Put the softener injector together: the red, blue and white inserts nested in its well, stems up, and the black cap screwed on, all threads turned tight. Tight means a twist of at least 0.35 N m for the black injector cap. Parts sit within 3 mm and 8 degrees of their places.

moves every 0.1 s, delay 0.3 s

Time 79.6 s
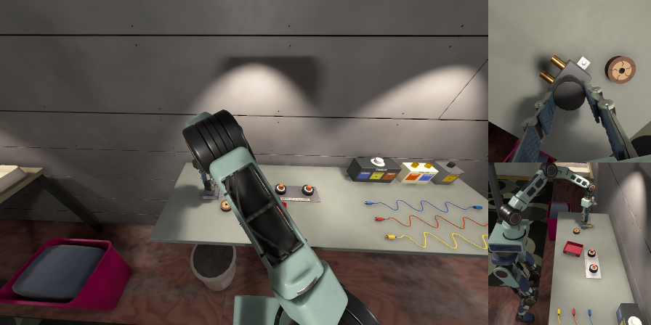C541 R454649386500600500562500421050e482542311

R501503501499554499500e485509493
R501503500499555499500
R501503500499556499500
R501503500499554499500
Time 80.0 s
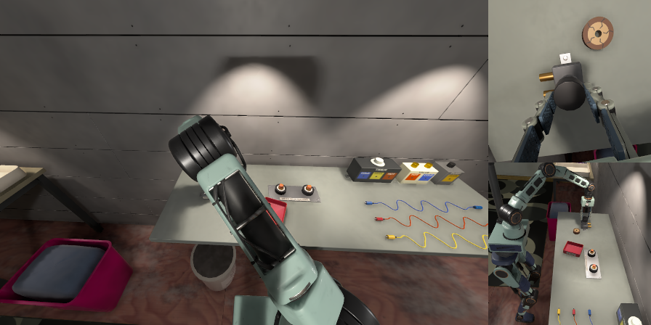C541 R454649386500600501486501401050e476545308

R501503499499555499500
R500503499498551500500
R500503499498533500500
hold
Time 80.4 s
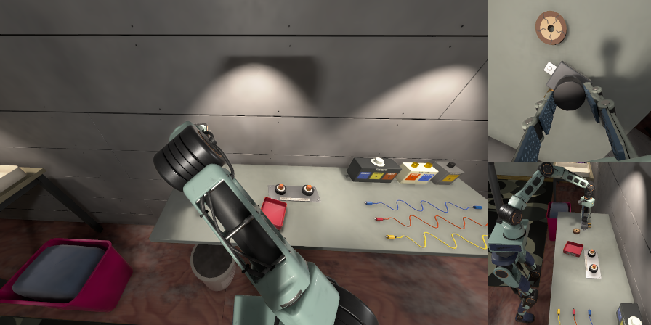C541 R454649386500600501424501435050e472547306

hold
hold
R500500500500500500500
hold
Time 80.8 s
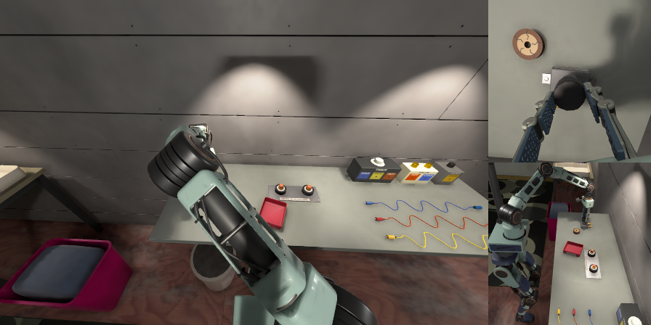C541 R454649386500600501405501469050e469549304

hold
hold
R500500500500500500514
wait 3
R500501500499492500500
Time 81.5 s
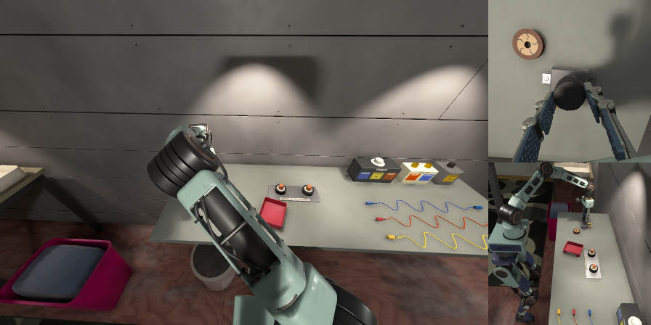C541 R454649386500600501405501469058e469549304

R500502499499471500500
R500502499499453500500
R500500500500447501500
R500500500500445501500
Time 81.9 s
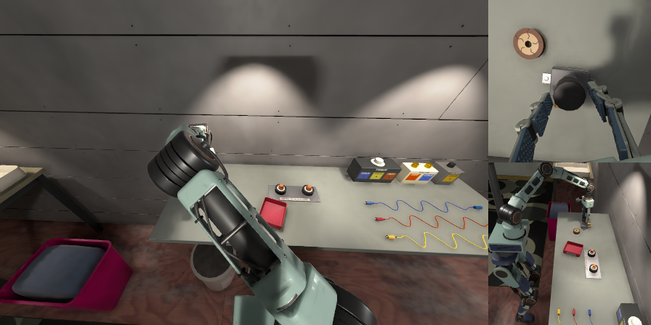C541 R454649386500600501407500464064e470549305

R500500500500445500500
R500499500500445500500
R500500500500446501500
R500500500500447501500
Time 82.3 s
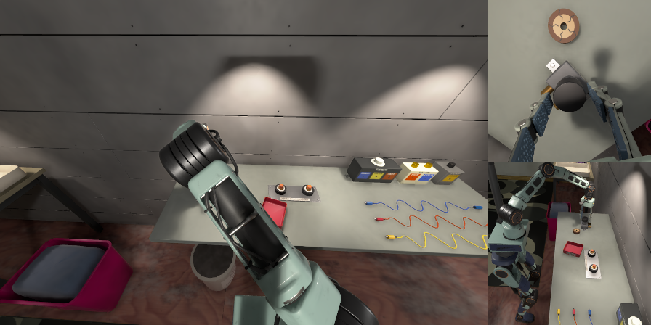C541 R454650386500600500457500410064e475546307

R500500500500445501500
R500500500500446501500
R500500500500446501500e510497505
R500500500500445501500
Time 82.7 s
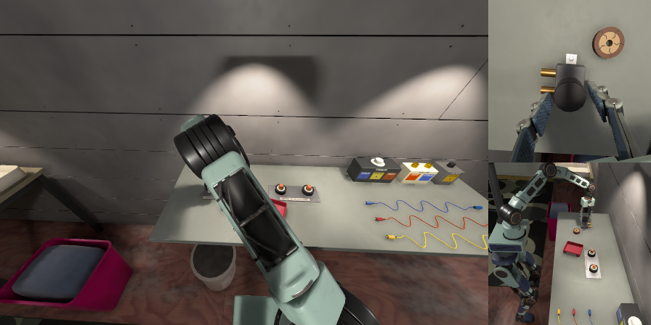C541 R454649386500600500547500412064e482543311

R499500500500445500500
R501499501501445500500
R501500500500447501500
R500500499500445501500
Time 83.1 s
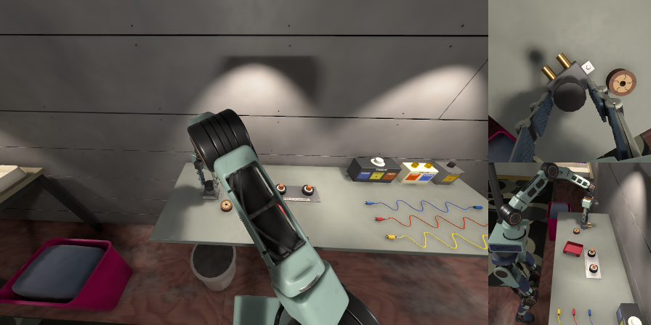C541 R454649386500600500594500465064e485542313

R500500500500447501500
R499500500500447500500
R500500500500445500500
R500500500500445501500
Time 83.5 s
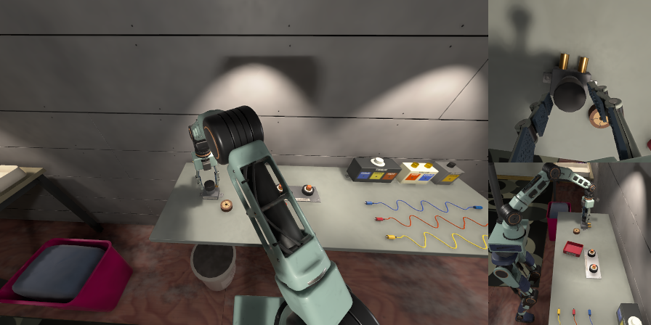C541 R454649386500600500583500555064e492541317

R501500500500445501500
R500500500500446500500
R500500500500446500500
R500500500500446501500
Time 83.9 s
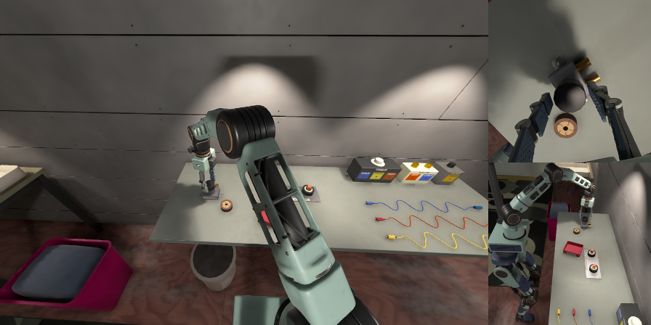C541 R454649386500600500515500599064e498541320

R500500500500446501500
R500500500500445501500
R500500500500446501500e509502505
R500500500501446501500
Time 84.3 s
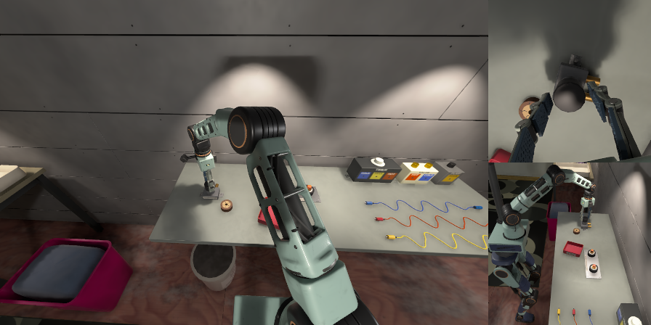C541 R454649386500600500446500584064e502542323

R500500500501446500500
R500500500500446500500
R500500500500445500500
R500500501500455501500
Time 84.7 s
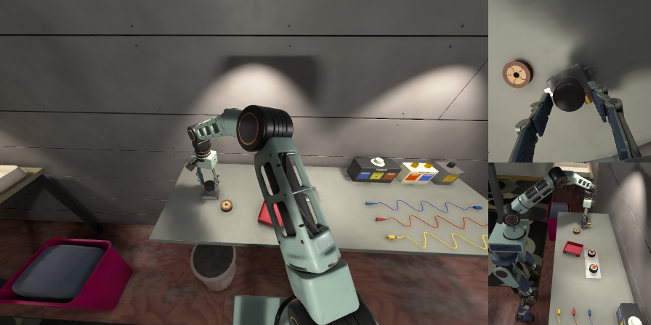C541 R454649386500600500400500507064e508544326

R500500500500476501500
hold
R500500500500499500500
R500500500
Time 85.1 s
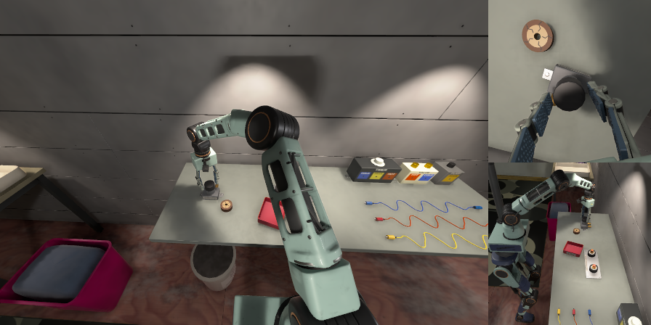C541 R454650386500600500420500440064e512546329

hold
R500500500500501500473
hold
hold
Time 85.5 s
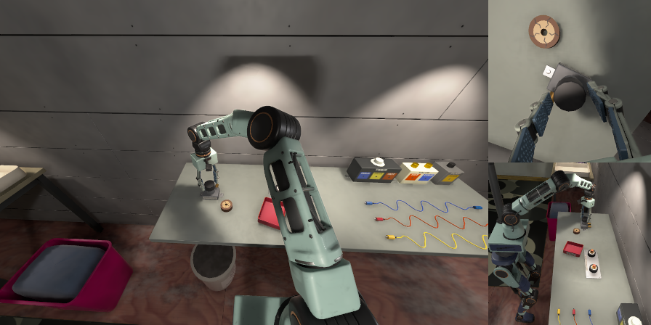C541 R454650386500600500422500437064e512546329

hold
R500500500
hold
hold
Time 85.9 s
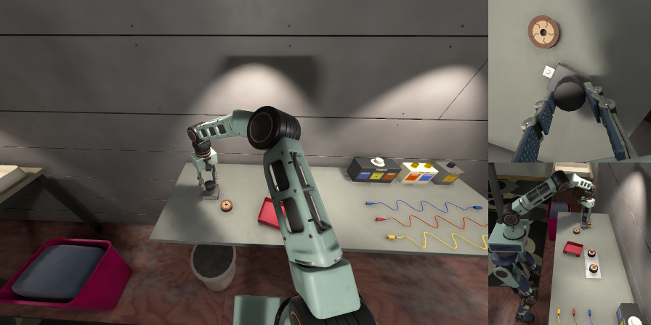C541 R454650386500600500421500438051e512546329

hold
R500500500500508500500
R500500500500530500500
R500500500500547499500
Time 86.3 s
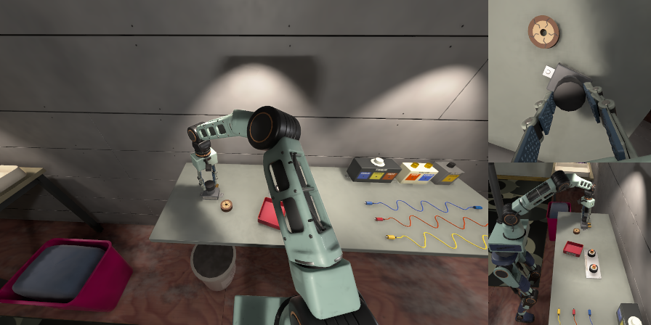C541 R454650386500600500421500438050e512546329

R500500500500553499500
R500500500500554499500
R499500500499554499500
R499501499499554499500
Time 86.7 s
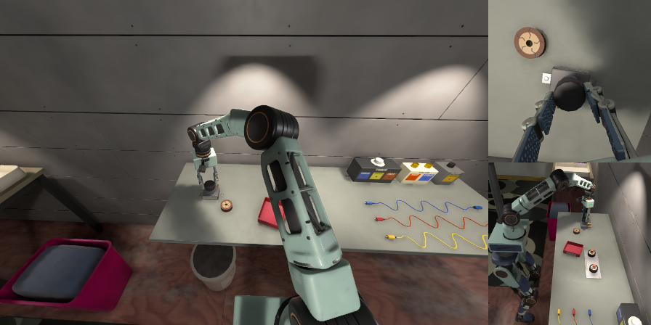C541 R454650386500600500401500484050e509544327

R499501499499554499500
R499501500499555499500
R499501500499555499500
R499501500498555499500
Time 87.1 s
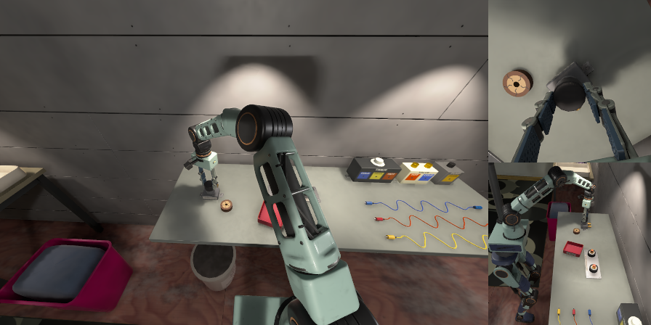C541 R454650386499600501421499562050e504542323

R498501500498555499500
R498501500498555499500
R498501500498555500500
R498501500498555500500
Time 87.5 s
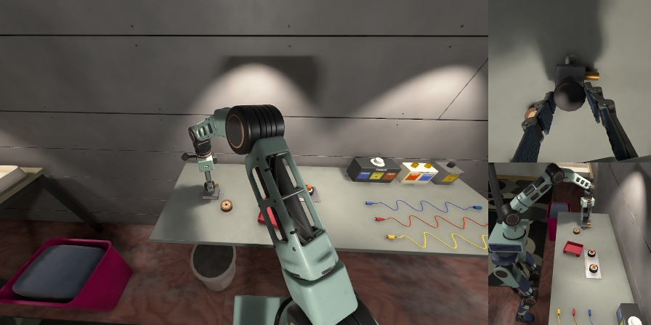C541 R454650386499600501482499598050e500541321

R499501500498555500500
R499501501499554501500
R499501501499554501500
R499501501499555500500
